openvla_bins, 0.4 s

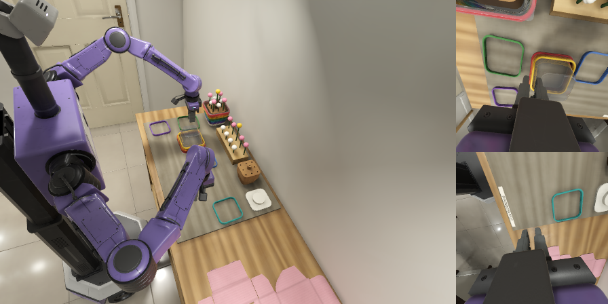R -110 160 920, -12 66 74, 92 -21 33, 14. L -188 -173 1294, -12 67 74, 33 73 -60, 14. Base. Camera 989, 12 -66 -74

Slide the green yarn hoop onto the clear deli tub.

128 128 128 128 128 128 38 120 148 171 129 129 130 38 128 128 128
